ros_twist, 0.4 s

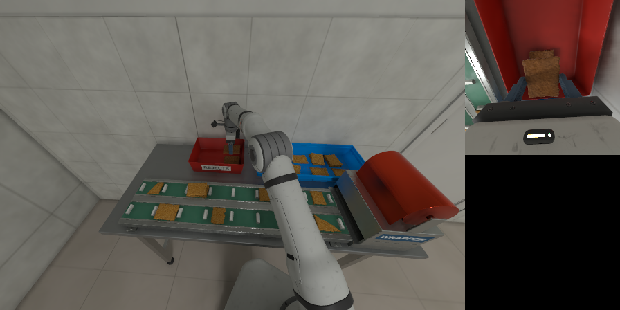R 560 516 122, 0 -1 -100, 90 43 0, 69. Base. Head 29 44. Camera -5 190 686, 63 36 -69, 49 -87 0

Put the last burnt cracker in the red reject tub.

twist: {linear: {x: -0.001, y: -0.001, z: -0.110}, angular: {x: 0.02, y: 0.01, z: -0.02}}
gripper: {position: 0.067}
cmd_vel: {linear: {x: 0.000, y: 0.000}, angular: {z: 0.000}}
head: {pan: 0.00, tilt: 0.00}
